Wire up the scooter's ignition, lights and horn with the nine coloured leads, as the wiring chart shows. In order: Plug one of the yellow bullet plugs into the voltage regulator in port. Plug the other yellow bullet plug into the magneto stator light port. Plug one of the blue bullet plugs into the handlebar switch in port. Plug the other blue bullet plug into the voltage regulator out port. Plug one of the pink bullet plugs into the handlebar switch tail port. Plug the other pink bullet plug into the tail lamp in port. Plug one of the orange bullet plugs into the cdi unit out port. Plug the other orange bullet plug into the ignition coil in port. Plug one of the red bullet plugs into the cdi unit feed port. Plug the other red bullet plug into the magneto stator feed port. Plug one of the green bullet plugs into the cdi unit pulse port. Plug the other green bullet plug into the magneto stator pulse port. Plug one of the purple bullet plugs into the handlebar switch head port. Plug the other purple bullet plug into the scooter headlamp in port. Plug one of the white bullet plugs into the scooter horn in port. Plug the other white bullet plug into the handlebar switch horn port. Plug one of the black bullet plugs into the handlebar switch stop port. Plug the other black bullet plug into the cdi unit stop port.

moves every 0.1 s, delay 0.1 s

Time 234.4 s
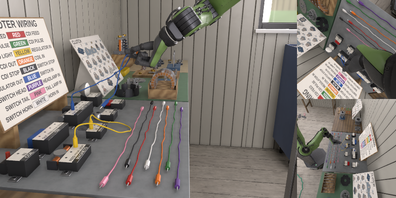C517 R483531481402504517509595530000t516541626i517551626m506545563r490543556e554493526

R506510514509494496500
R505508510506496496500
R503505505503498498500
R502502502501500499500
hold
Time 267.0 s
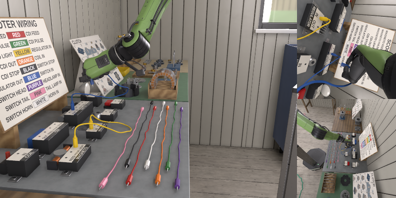C517 R447552486455547576420515443001t519535606i518557608m507545563r490542557e522469501

R503483508513503502500t500504498i501496498r500501499
R503486507511503502500
R502488505509502501500
R502493503505502500500r500500501
R502498501502501500500
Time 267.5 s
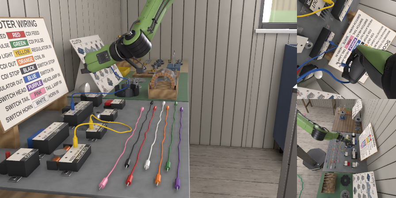C517 R449543491458527586416524451001t519535606i519557608m507545563r490543556e522470501

hold
R500499500
hold
hold
hold
B502500504
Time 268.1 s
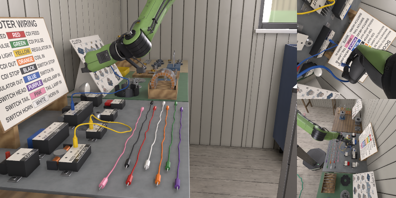C517 R449543491458525587415525453001t519535606i519557608m507545563r490543557e522471501

B510500517
B520501535
R498500495 B528501552
B534502562
R500500496 B536502566
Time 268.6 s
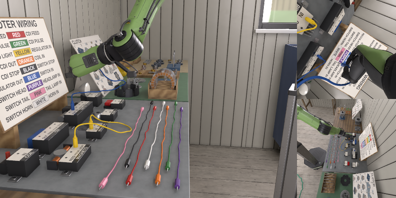C517 R439543463449525582421524443001t519535606i519557608m507545563r490543557e513471485

B535502562
R502499501 B529502552
B522501539
B512501520
R501500504
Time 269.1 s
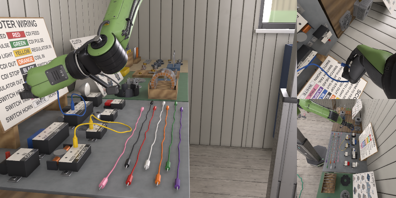C517 R430543410434525571434525429001t519535606i519557608m507545563r490543557e498471445

R501500506
hold
hold
hold
hold
